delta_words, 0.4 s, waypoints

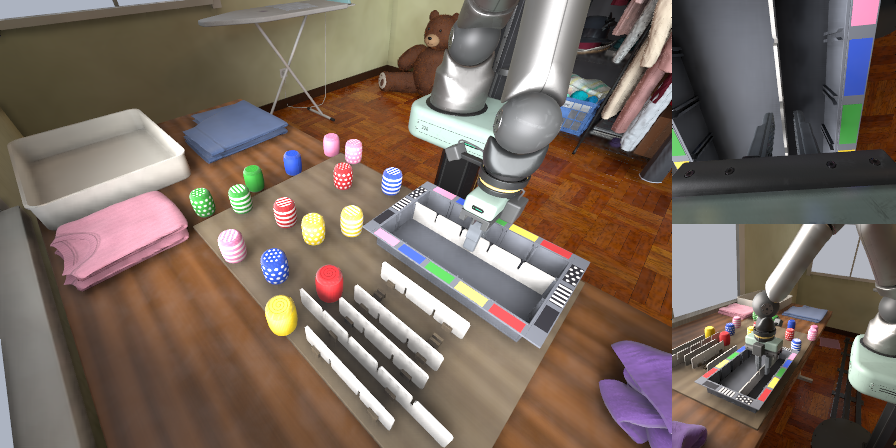R 252 404 384, 0 100 0, 73 0 68, 22. Camera 450, -1 69 73, 100 1 0

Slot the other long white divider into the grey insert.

R left 23 up 49 near 22 tipaway 0
